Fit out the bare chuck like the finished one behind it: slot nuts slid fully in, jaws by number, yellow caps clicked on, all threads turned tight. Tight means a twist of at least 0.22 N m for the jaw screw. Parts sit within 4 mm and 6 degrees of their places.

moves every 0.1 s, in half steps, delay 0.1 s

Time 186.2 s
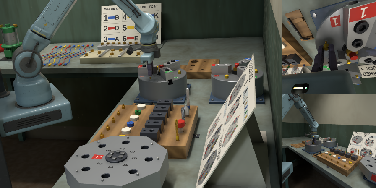C520 R497630653499600499526501597013e437524661

R500500500
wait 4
R497502501503500499500
R496506500
R496508498504498500500
R496508498
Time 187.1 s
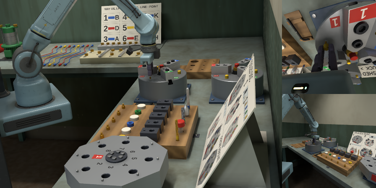C520 R496631653500600501525499597013e437524660

R498510499
R499512502
R500512500
R500510500
R500508500
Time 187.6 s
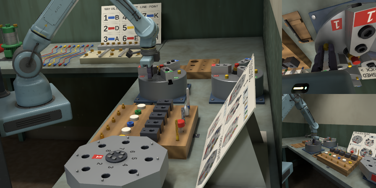C520 R496633653500600502525498597013e438525659

R500512500
R500514500
hold
R499514502
hold
